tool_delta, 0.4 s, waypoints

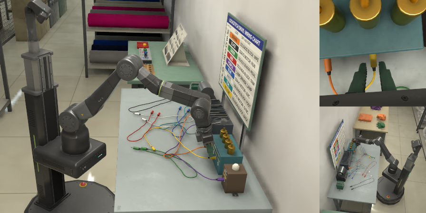R 268 848 1308, 29 96 2, 6 0 -100, 21. Base. Camera 921, 2 43 90, 100 -5 0

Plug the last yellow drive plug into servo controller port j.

R442469458490500531500 B500500500
